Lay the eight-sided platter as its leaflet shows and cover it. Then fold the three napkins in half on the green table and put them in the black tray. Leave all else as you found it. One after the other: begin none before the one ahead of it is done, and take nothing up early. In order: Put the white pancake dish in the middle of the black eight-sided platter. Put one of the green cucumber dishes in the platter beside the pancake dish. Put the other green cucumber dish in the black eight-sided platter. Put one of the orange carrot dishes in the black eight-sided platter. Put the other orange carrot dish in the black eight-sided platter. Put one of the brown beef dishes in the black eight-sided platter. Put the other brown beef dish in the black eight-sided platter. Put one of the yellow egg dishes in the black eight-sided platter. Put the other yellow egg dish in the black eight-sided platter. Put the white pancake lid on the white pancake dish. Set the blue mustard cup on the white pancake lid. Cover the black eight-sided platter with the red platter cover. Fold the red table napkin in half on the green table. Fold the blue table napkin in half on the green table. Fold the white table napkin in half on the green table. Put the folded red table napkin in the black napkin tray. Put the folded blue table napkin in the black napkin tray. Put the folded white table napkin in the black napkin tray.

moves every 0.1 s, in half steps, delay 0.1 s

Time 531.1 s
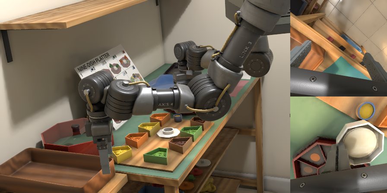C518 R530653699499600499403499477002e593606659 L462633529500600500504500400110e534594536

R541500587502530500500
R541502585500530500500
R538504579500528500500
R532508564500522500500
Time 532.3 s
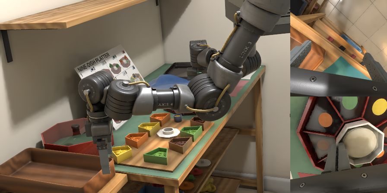C518 R545659728500600500401500511002e581607664 L462633529500600500504500400110e534594536

hold
hold
hold
R500502500
R502504500
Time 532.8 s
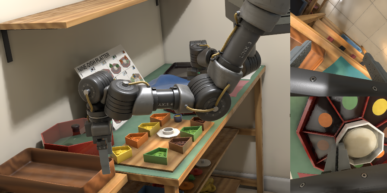C518 R545660728500600500401500511002e581607664 L462633529500600500504500400110e534594536

R502508500
R502508498
R500508498
R500508500
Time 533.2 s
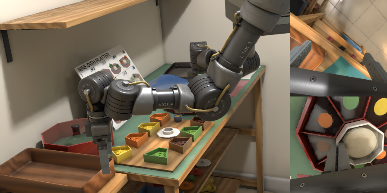C518 R545661728500600500401500511002e580607663 L462633529500600500504500400110e534594536

R500508500
R502508500
R500508500
R500508500
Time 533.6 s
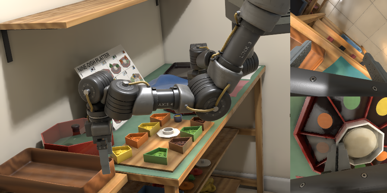C518 R545663728500600500401500511002e578607662 L462633529500600500504500400110e534594536

R500498500
hold
hold
hold
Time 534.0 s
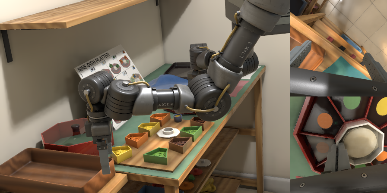C518 R545663728500600500401500511002e578607662 L462633529500600500504500400110e534594535

hold
hold
R500500498500500500520
hold
